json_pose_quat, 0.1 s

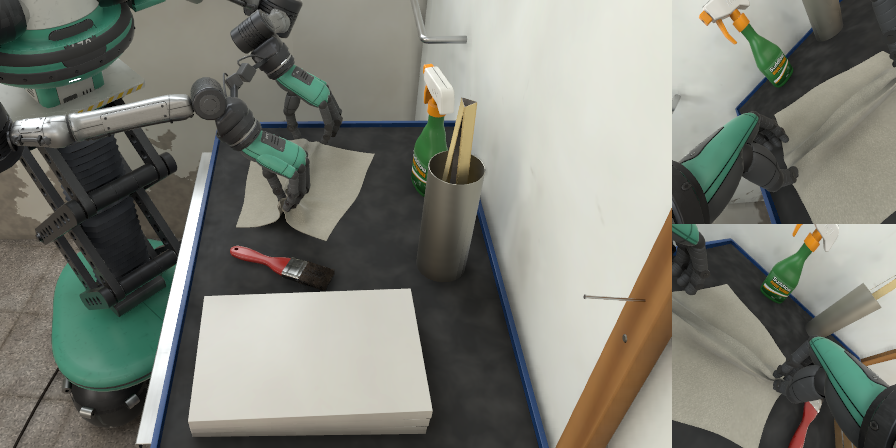R 600 78 54, 6 -2 -100, 74 67 3, 0, tips 16 37 125, 23 50 125, 4 48 125, -13 47 122, -28 49 109. L 480 248 35, 3 -1 -100, -86 -51 -2, 41, tips 15 -20 124, 21 -75 126, 4 -76 125, -13 -77 122, -27 -79 109. Camera 1230 -458 761, -51 53 -68, 72 70 0
{"right": {"position": [0.600, 0.078, 0.054], "rotation": [0.029, 0.408, 0.912, 0.003], "gripper": 0.000, "thumb": [0.016, 0.037, 0.125], "index": [0.023, 0.050, 0.125], "middle": [0.004, 0.048, 0.125], "ring": [-0.013, 0.047, 0.122], "little": [-0.028, 0.049, 0.109]}, "left": {"position": [0.480, 0.248, 0.035], "rotation": [0.001, -0.870, 0.493, -0.015], "gripper": 0.041, "thumb": [0.015, -0.020, 0.124], "index": [0.021, -0.075, 0.126], "middle": [0.004, -0.076, 0.125], "ring": [-0.013, -0.077, 0.122], "little": [-0.027, -0.079, 0.109]}}

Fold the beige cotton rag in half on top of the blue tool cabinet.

{"right": {"thumb": [0.017, 0.055, 0.119], "index": [0.020, 0.039, 0.122], "middle": [0.005, 0.045, 0.123], "ring": [-0.013, 0.048, 0.122]}, "left": {"position": [0.480, 0.246, 0.031], "gripper": 0.044, "thumb": [0.015, -0.017, 0.124], "index": [0.021, -0.076, 0.126]}}
